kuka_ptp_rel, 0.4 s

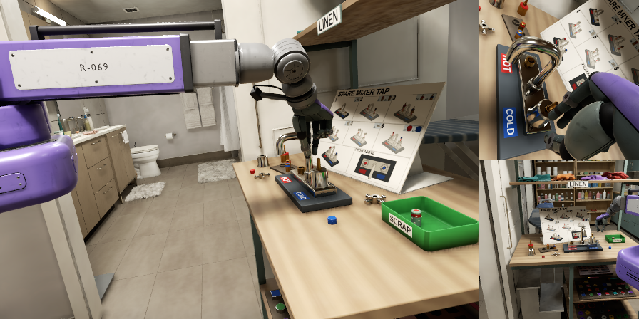R joints 23 86 60 32 -64 -60, 635 -147 150, 0 0 -100, 88 48 0, 12, tips 15 33 122, 24 61 123, 6 60 123, -8 32 77, -18 32 70. Torso joints 692. Base. Camera 180 -666 304, 45 87 -22, 87 -48 -13

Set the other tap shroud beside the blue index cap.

PTP_REL {A1 0.03, A2 -0.04, A3 -0.9, A4 0.02, A5 0.02, A6 -0.05}
GRIP(0.6)
SET_thumb({thumb_x -0.2, thumb_y 6.7, thumb_z 0.1})
SET_index({index_x -0.3, index_y -3.7, index_z -1.2})
SET_middle({middle_x 0.0, middle_y -6.3, middle_z 0.2})
